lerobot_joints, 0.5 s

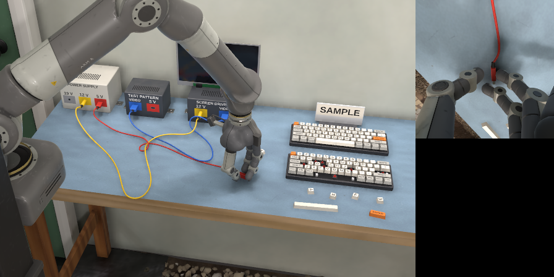R joints 59 50 13 94 -27 43 -24, 442 -450 853, 1 -1 -100, 91 -42 2, 20, tips 0 -13 176, 30 121 160, 0 30 178, -30 6 175. Torso joints 815. Camera -733 -653 1822, 79 20 -58, 24 -97 0
{"j1.pos": 59.5, "j2.pos": 50.3, "j3.pos": 13.0, "j4.pos": 93.9, "j5.pos": -27.2, "j6.pos": 42.6, "j7.pos": -24.3, "grip.pos": 13, "thumb_x.pos": 0.0, "thumb_y.pos": -13.2, "thumb_z.pos": 176.1, "index_x.pos": 30.3, "index_y.pos": 121.0, "index_z.pos": 160.2, "middle_x.pos": 0.0, "middle_y.pos": 30.0, "middle_z.pos": 178.4, "ring_x.pos": -30.3, "ring_y.pos": 5.9, "ring_z.pos": 175.0, "t1.pos": 814.6}

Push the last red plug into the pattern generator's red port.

{"j1.pos": 60.5, "j2.pos": 51.2, "j3.pos": 14.9, "j4.pos": 92.6, "j5.pos": -29.8, "j6.pos": 43.9, "j7.pos": -30.7, "grip.pos": 12, "thumb_x.pos": 0.0, "thumb_y.pos": -11.4, "thumb_z.pos": 174.9, "index_x.pos": 30.3, "index_y.pos": 120.9, "index_z.pos": 160.2, "middle_x.pos": 0.0, "middle_y.pos": 29.7, "middle_z.pos": 178.4, "ring_x.pos": -30.3, "ring_y.pos": 6.1, "ring_z.pos": 175.0, "t1.pos": 814.6}
